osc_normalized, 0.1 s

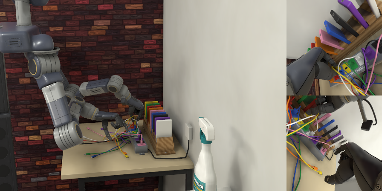R 403 -139 103, 35 -36 -87, 93 -1 38, 50, tips 15 3 124, 15 91 125, 6 44 74, -10 40 66, -21 39 60. L 542 21 103, 0 28 -96, -99 12 3, 0, tips 15 -37 125, 16 -55 126, 7 -45 62, -10 -43 56, -22 -41 51. Base. Camera -72 -1752 739, 34 91 -26, 94 -35 -1

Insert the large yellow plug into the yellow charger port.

[-0.002, 0.003, -0.008, 0.020, -0.045, 0.013, -0.04, 0.000, 0.000, 0.000, 0.000, 0.000, 0.000, 0.000, 0.000, 0.000, 0.000, 0.000, 0.000, 0.000, 0.000, 0.000, 0.010, -0.005, -0.037, 0.004, -0.003, 0.001, 0.99, 0.000, 0.000, 0.000, 0.000, 0.000, 0.000, 0.000, 0.000, 0.000, 0.000, 0.000, 0.000, 0.000, 0.000, 0.000, 0.000, 0.000, 0.000]
